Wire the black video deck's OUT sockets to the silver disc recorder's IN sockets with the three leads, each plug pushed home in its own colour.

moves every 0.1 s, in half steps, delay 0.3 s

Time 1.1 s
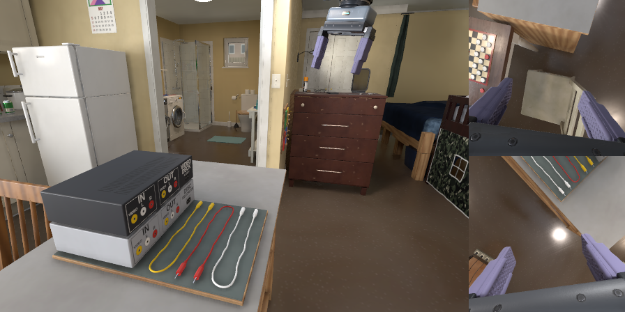C518 R563497406481598501436487576094e643435368 L455509193483594529595524480094e530428212

hold
B503498500
B512492500
B523484500
B534476500
B542470500
B547467500
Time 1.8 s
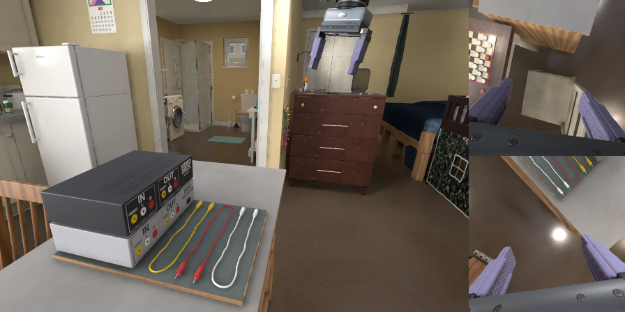C518 R558498413481598501436487576094e639435372 L450509200483594529595523480094e526428216

B549466500
B548466501
B544469501
B536475500
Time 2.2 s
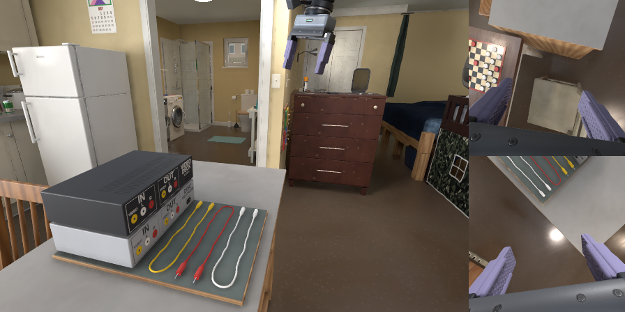C518 R544497430481598501436487576094e624435391 L436509217483594529595524480094e511428235

B527481500
B516489500
hold
hold
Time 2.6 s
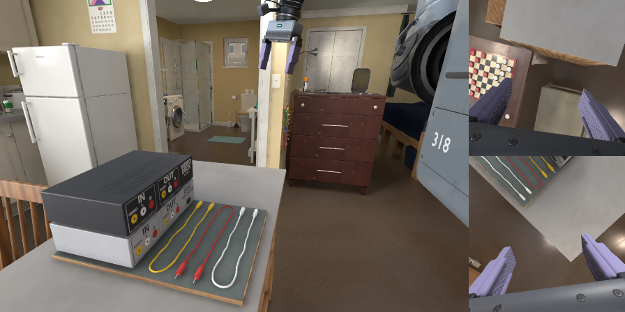C518 R531497446481598501436487576094e611435407 L423508233483594529595524480094e498428251

hold
hold
hold
hold
